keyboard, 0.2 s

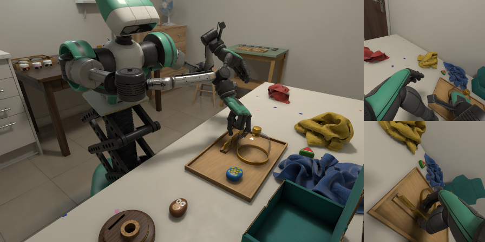R 200 427 713, -18 95 -26, 79 -2 -61, 21, tips 15 29 124, 24 65 125, 7 65 125, -10 40 66, -22 39 60. L 222 262 905, -3 64 -77, -98 -18 -11, 96, tips 15 12 123, 21 -106 124, 4 -106 125, -13 -107 122, -28 -104 102. Base. Camera 469, 0 46 89, 100 0 0

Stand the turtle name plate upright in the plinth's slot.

R> a1 f4 s1 x4 index 0 -3 0 middle 0 -2 0
